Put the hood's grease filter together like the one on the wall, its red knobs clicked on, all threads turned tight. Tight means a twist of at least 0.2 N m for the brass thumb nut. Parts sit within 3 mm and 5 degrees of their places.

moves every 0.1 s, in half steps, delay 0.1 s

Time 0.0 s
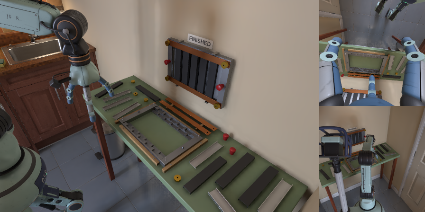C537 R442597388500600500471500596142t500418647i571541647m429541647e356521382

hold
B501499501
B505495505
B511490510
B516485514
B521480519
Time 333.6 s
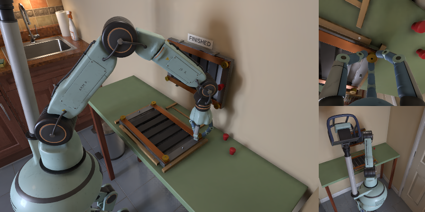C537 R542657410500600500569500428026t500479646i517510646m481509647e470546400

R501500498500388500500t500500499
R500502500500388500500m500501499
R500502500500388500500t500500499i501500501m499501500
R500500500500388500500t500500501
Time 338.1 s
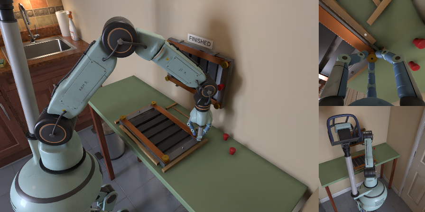C537 R542657409500600500565500424020t500482646i516509646m484508646e471546400

R502498501501568498500
Rt500513494i484491491m515494492
hold
R502498501500500500500
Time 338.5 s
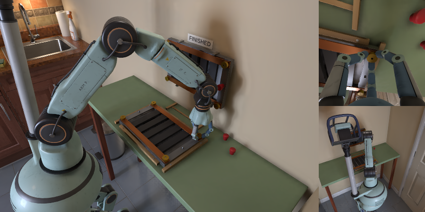C537 R542657409501600500539500408020t500482646i516509646m484508646e471546400

hold
hold
R503498499500496500500t500509496i488492494m512495495
R503498499500488500500t500503498i496497498m504498498
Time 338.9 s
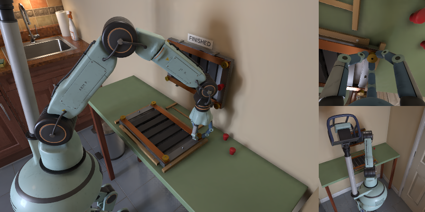C537 R542657409500600500540500408020t500482646i516509646m484509646e471546400

R503498499500450500500t500499500i501501500m499501500
R503498499500410500500t500497500i503502500m498502500
R500500500500392500500t500497500m498502500
R500500500500386500500
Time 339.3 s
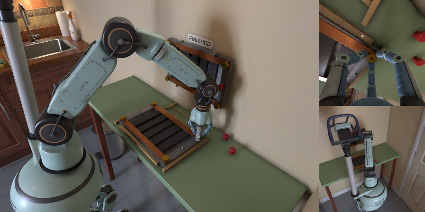C537 R542657409500600500583500444026t500479646i518511647m481510646e471546400

R500500500500390500500i502500500m500501500
R500500500500390500500
R500500500498390499500i501500500m500501500
R500500500498388499500t500499500
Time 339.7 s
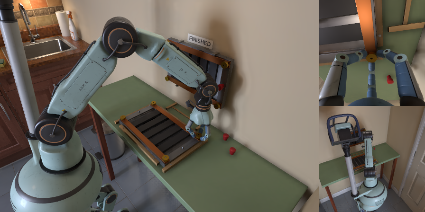C537 R542657409500600500599500513028t500478646i519511647m481511646e471546400

R500500500500390500500
R500500500500390500500
R500500500500388500500
R500500500500388500500
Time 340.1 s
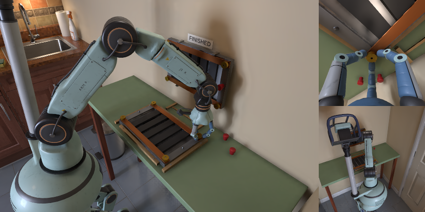C537 R542657410501600500548499588029t500477646i520511647m481511646e471546400

R500500500500388500500
R500500500498388499500m499500500
R500500500498388499500
R500500500500388500500
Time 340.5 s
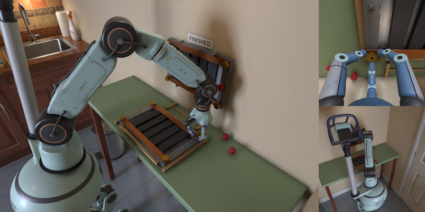C537 R542657409501600500465500594029t500477646i520511647m480511646e471546400

R500500500500390500500
R500500500498390499500
R500500500498390499500
R500500500500398500500
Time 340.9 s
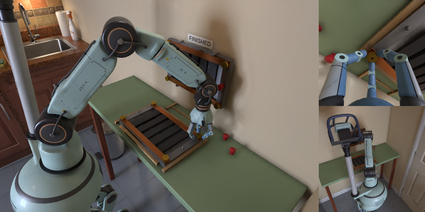C537 R542657409501600500412501547030t500477646i520511647m480511647e471546400

R500500500500434500500
R500500500500476500500
hold
hold
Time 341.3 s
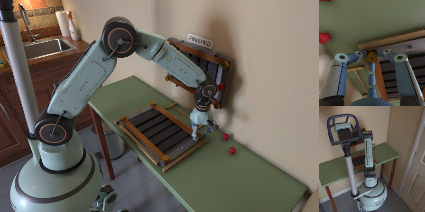C537 R542657410500600500400500509030t500477646i520511647m480511647e471546400

R500500500500502500500t500504500i496497500m504498500
hold
R500500500500502500500t500504500i496497500m504498500
Rt500504500i499500500m505498500
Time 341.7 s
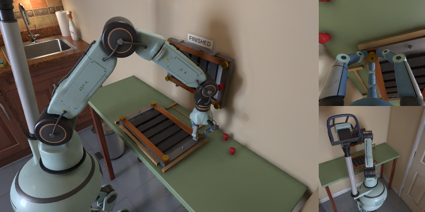C537 R542657410500600500400500510024t500481646i518510647m482510647e471546400

R500500500500502500500t500503499i494497498m505498498
R500500500500510500500t500510495i485492492m514492492
R500500500500544500500t500513493i480489489m518490489
R500500500500580500500i481490489m517490490
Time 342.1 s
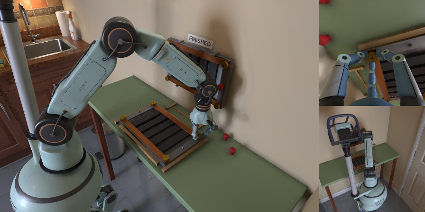C537 R542657410500600500403500524020t500482646i517509647m484509646e471546400

R500500500500598500500m516491491
R500500500500600500500t500513494i479489488m518490490
R500498500500602500500t500515492i477488486m520489487
R500498500500602500500t500517491i475487484m522487486
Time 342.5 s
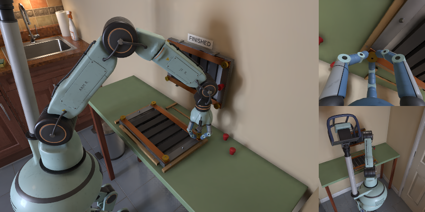C537 R542657409501600500446500584020t500483646i517509646m485509646e471546400

R500498500500602500500
R500498500502602501500
R499498502502600501500m522488486
R499498502500600500500
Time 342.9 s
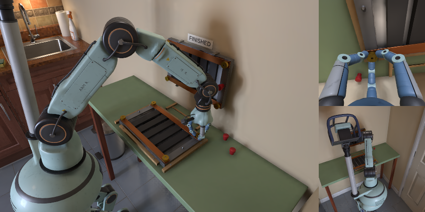C537 R542657409500600500519500598019t500483646i516509646m485508646e471546400

R499498502500600500500
R499498502501602498500
R499498502501600498500
R501498503500600500500
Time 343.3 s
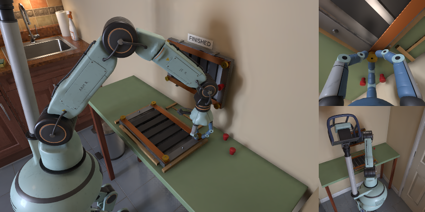C537 R542657409501600500581499558019t500483646i516509646m485508646e471546400

R501498503500602500500
R501498503500602500500
R502498501500600500500
R502498501501602498500
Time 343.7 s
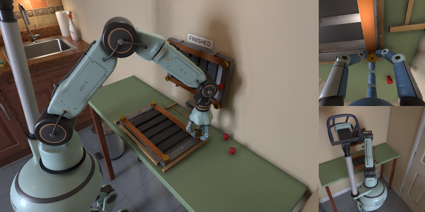C537 R542657409500600500600500495019t500483646i517508646m485509646e471546400

R502498501501600498500
R502498501501602498500
R502498501500604500500
R502498501500594500500i474489485m520487487
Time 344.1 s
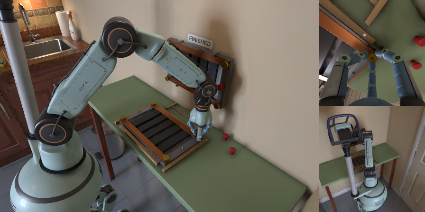C537 R542657409500600500569500427019t500483646i517507646m486509646e471546400

R502498501501558498500
R503498499501522498500
hold
hold
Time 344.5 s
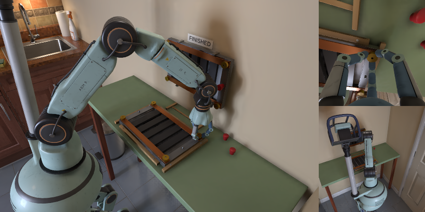C537 R542657409500600500538500408019t500483646i517508646m486509646e471546400

R503498499500498500500t500509496i486494493m510493494
R503498499500488500500t500499500i499500500m501500500
R503500499500450500500t500498500i502501500m498501500
R503500499498410499500t500497500i503501500m498502500
R502500501498390499500
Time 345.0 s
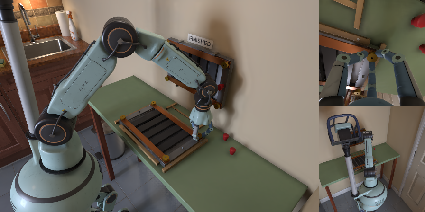C537 R542657409500600500560500420024t500480646i518509647m483510646e471546400

R500500500500388500500
R500500500500390500500
R500500500500390500500
R500500500500388500500i501501500m499500500
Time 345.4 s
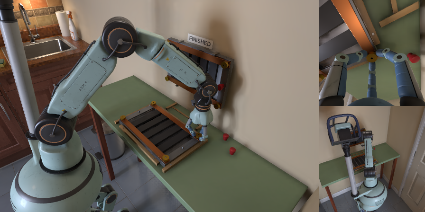C537 R542657409501600500598499481027t500479646i520509647m483511646e471546400

R500500500498390499500i500502500
R500500500498390499500t500499500m498500500
R500500500499388502500
R500500500499386502500
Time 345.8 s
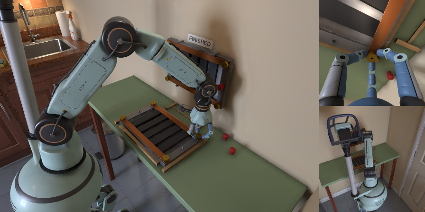C537 R542657410501600500573499569028t500478646i520511647m481511646e471546400

R500500500500388500500
R500500500500388500500i500501500
R500500500498388499500
R500500500498388499500
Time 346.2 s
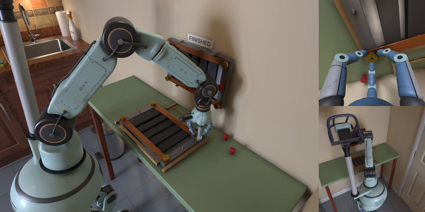C537 R542657409500600500508500600029t500478646i520511647m481511646e471546400

R500500500500388500500
R500500500500390500500
R500500500500390500500
R500500500500388500500
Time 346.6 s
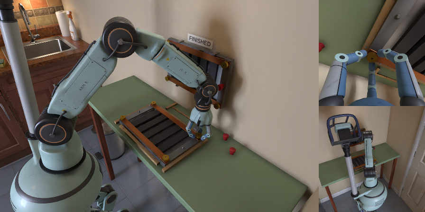C537 R542657409500600500431500573029t500478646i520512647m481511646e471546400

R500500500500396500500
R500500500500436500500
R500500500500478500500
hold
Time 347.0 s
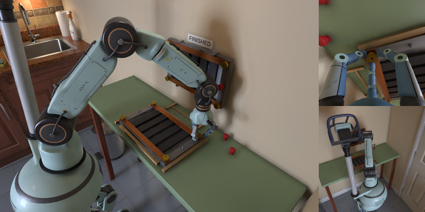C537 R542657409500600500401500512029t500478646i520512647m481511646e471546400

hold
Rt500504501i495497500m503498501
R500500500500502500500
Rt500504500m504498500
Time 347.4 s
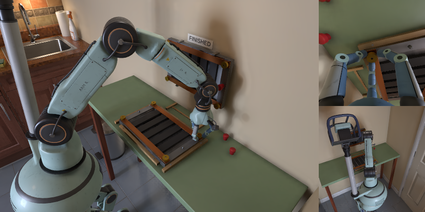C537 R542657409500600500401500510026t500479647i519511647m482511647e471546400

R500500500500502500500t500506500i499500500m501500500
Rt500505498i493496497m506496497
R500500500500508500500t500512494i484491491m516491491
R500500500500534500500t500518490i476486485m524486485
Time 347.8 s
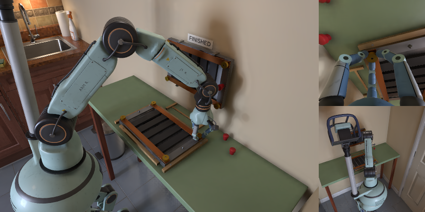C537 R542657409500600500401500512022t500482647i517510647m483510647e471546400

R500500500500560500500t500519489i475486484m524485484
R500498500500570500500m522484485
R498498499500572500500t500518490i474489484
R498498499500574500500m520483486
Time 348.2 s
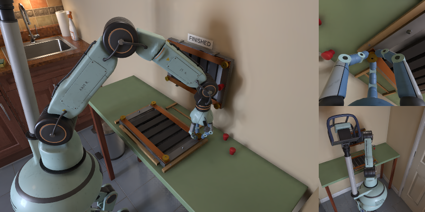C537 R542657410500600500415500552020t500483646i517507646m486511646e471546400

R498498499500576500500i473490484
R498498499500574500500
R498498499500574500500m519482486
R498498499500574500500
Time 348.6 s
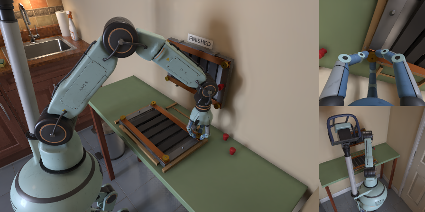C537 R542657410501600500462500592020t500483646i517507646m486511646e471546400

R498498499500574500500
R498498499500574500500
R498498499500576500500i473491484
R500498500500574500500
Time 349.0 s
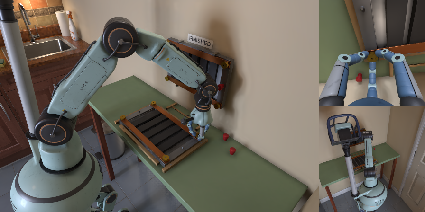C537 R542657409501600500510500599020t500483646i517507646m485510646e471546400

R499498502502572501500
R499498502501574498500
R500498500500574500500i472492484m519482486
R499498502500574500500
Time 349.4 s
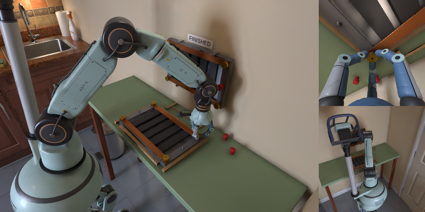C537 R542657409501600500561500579020t500483646i517508646m485510646e471546400

R500498500500574500500
R500498500500576500500
R502498501501574498500
R502498501501574498500
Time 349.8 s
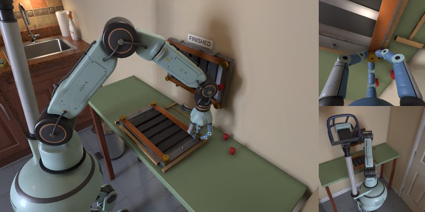C537 R542657409500600500596500529019t500483646i517508646m484507646e471546400

R502498501500574500500
R502498501500574500500m520486487
R502498501500572500500
R502498501501554498500
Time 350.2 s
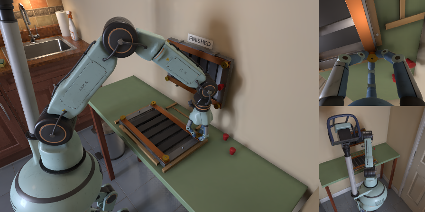C537 R542657409500600500597500476019t500483646i517508646m485507646e471546400

R502498501501536498500
R503498499500526500500
R503498499500524500500
R502498501500526500500
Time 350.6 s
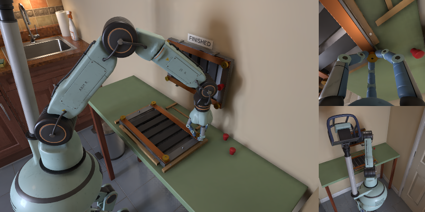C537 R542657409500600500590500456019t500483646i517508646m485508646e471546400

R503498499500526500500
R503498499500524500500t501518490i471492483m520487487
R503498499501526498500
R503498499501526498500
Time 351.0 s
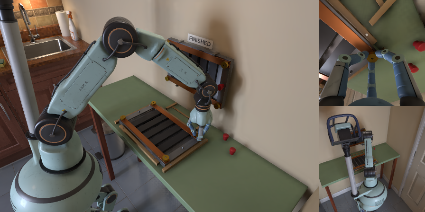C537 R542657409500600500579500438019t500483646i517508646m485508646e471546400

R503498499500524500500
R503498499500524500500
R503498499500526500500
R503498499500526500500
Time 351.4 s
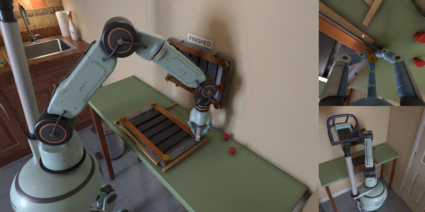C537 R542657410500600500566500425019t500483646i517508646m485508646e471546400

R503498499500526500500
R503498499500526500500
R503498499500524500500t501518490i471493483
R503498499501524498500
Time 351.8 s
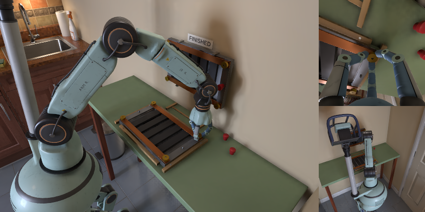C537 R542657410500600500551500414019t500483646i517508646m485509646e471546400

R503498499501524498500
R504498498500516500500t501518491i471494483
hold
Rt501518490
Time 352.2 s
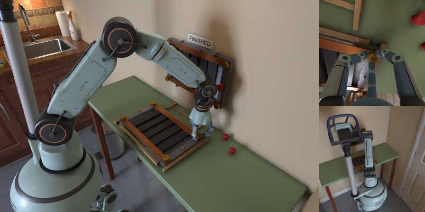C537 R542657410500600500541500409019t500483646i517508646m485509646e471546400

Rt501518490i470494483
R500500500t501518490
Rt501518490
Rt501517491
Rt501517491
Rt501515493i474494486m517488490
R503500499500500500500t500506497i489497495m507495496
R504498498500494500500t500499500i501500500m499500500
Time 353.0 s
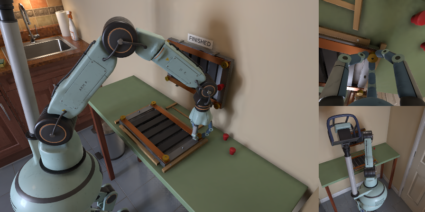C537 R542657410500600500541500409019t500483646i517508646m485509646e471546400

R504498498500460500500t500497500i502502500m498501500
R503500499500418500500t500497500i502502500m497502500
R503500499500394500500i502502500
R500500500500386500500
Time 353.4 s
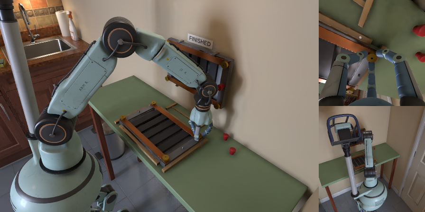C537 R542657409500600500575500434026t500479646i519510647m482510646e471546400

R498500499500388500500t500500499
R500500500500388500500
R500500500500384500500
R500500500498386499500t500499501m499500500
